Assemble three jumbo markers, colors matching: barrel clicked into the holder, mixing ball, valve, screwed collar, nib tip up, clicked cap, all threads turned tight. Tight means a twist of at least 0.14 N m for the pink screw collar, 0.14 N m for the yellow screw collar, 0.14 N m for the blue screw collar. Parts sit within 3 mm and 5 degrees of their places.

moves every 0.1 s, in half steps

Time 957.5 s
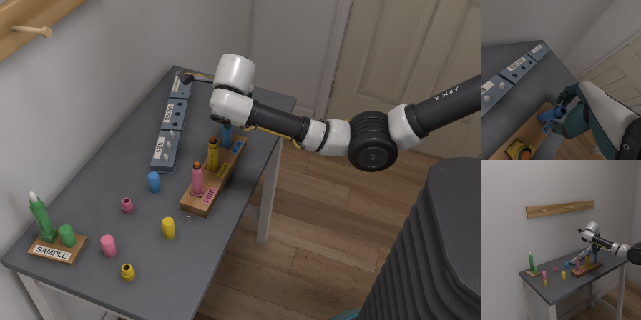C545 R504681461500600500496500600037t515521624i524573626m506573625r490541565l479540559e577654413

R504496500502388500500
R502496500500388502500l500499501
R502496500500388502500
R500496500500388500500
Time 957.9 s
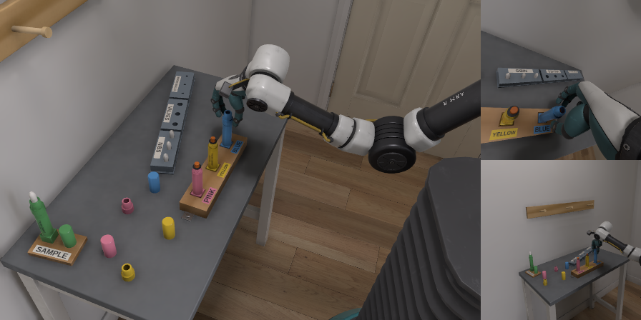C545 R504681461500600500427500568037t515521624i524573626m506573625r490540566l479539560e592663421

R500496498500400500500
R502496498500416500500
R502496498498444500500
R502496498498474500500
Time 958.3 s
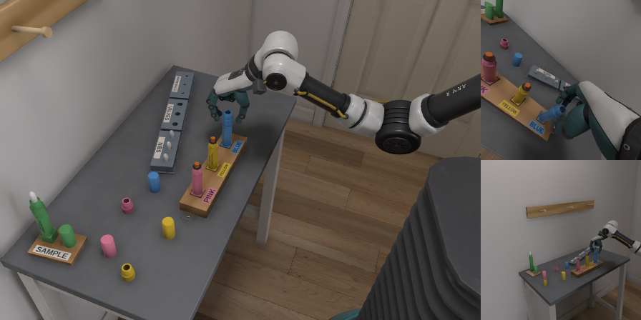C545 R504681461500600500403500524037t515521624i524573626m506573625r490540566l478539560e599662435

hold
hold
R502496500500500500500
hold
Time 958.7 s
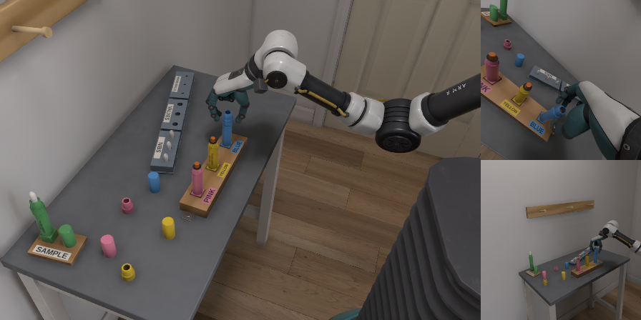C545 R504681461500600500403500523037t515521624i524573626m506573625r490540566l478539560e599662436

hold
R502498498
hold
R502498496
hold
R502498498
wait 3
R500496496t500507500i499494499m500493500
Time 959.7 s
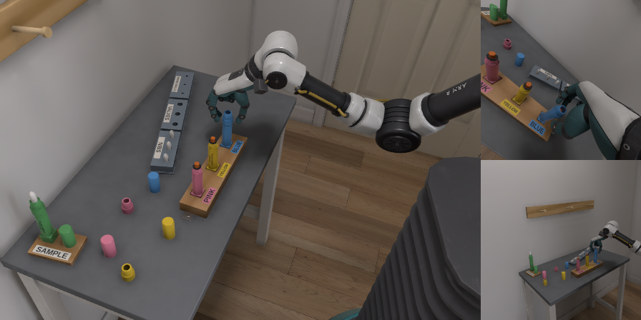C545 R504681461500600500403500523037t515521624i524573626m506573625r490540566l478539560e599662436

Rt500510500m500489500
Ri500494500m500493500
Rt500503500i500496500m500495500
Rt500497500i500496500m501500500
